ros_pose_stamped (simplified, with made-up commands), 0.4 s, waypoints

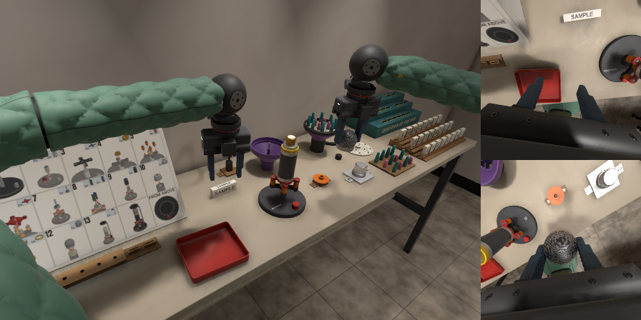R 681 -255 220, 0 0 -100, -8 -100 0, 52. L 671 110 172, 0 0 -100, -8 -100 0, 59. Camera 104 273 587, 80 -28 -54, -32 -95 4
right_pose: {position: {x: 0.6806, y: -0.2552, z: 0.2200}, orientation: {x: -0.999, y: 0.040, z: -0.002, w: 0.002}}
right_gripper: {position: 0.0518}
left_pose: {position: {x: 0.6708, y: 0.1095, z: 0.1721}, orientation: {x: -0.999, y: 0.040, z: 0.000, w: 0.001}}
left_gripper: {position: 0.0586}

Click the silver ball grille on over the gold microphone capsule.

right_pose: {position: {x: 0.7008, y: -0.1372, z: 0.2950}, orientation: {x: -0.999, y: 0.040, z: -0.002, w: 0.001}}
right_gripper: {position: 0.0419}
left_pose: {position: {x: 0.6713, y: 0.1106, z: 0.1715}, orientation: {x: -0.999, y: 0.040, z: 0.000, w: 0.001}}
